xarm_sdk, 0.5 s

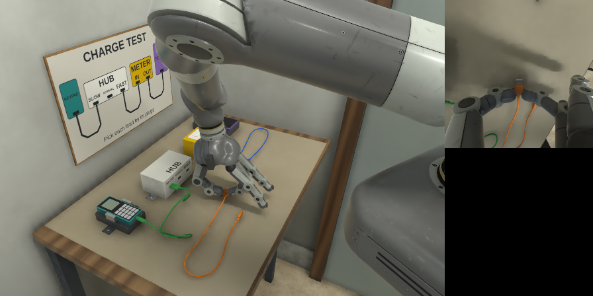R 509 142 27, -12 -13 -98, -67 -72 17, 8, tips 0 -17 158, 30 108 170, 0 15 160, -30 99 175. Base. Camera -57 481 591, 73 -42 -54, -51 -86 0
arm.set_servo_cartesian([508.5, 142.2, 27.3, 170.0, 0.1, -43.3])
arm.set_gripper_position(46)
arm.move_thumb(0.0, -16.8, 158.2)
arm.move_index(30.3, 107.8, 170.5)
arm.move_middle(0.0, 14.7, 160.2)
arm.move_ring(-30.3, 99.0, 174.7)
base.move(0.0, 0.0, 0.0)

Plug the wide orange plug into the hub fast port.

arm.set_servo_cartesian([522.6, 143.5, 41.3, 171.3, 0.4, -34.0])
arm.set_gripper_position(0)
arm.move_thumb(0.0, 0.1, 147.3)
arm.move_index(30.3, 108.3, 169.7)
arm.move_middle(0.0, -11.8, 142.2)
arm.move_ring(-30.3, 96.9, 175.8)
base.move(0.3, 0.0, 0.0)
